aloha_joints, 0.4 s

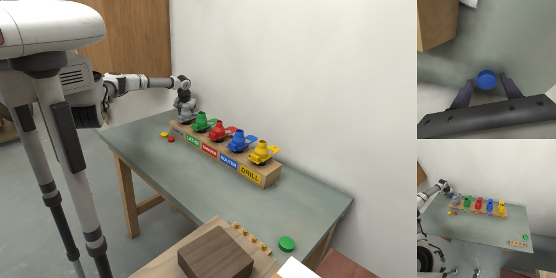R joints -50 86 98 66 99 72 136, 892 205 17, 19 9 -98, -43 90 0, 60. Torso joints 640. Base. Camera -78 -742 640, 68 54 -49, 64 -77 3
[-0.868, 1.504, 1.712, 1.150, 1.723, 1.260, 2.378, 0.54, 0.640, 0.000, 0.000, 0.000]

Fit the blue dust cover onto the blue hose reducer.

[-0.868, 1.504, 1.712, 1.150, 1.723, 1.260, 2.378, 0.27, 0.640, 0.000, 0.000, 0.000]
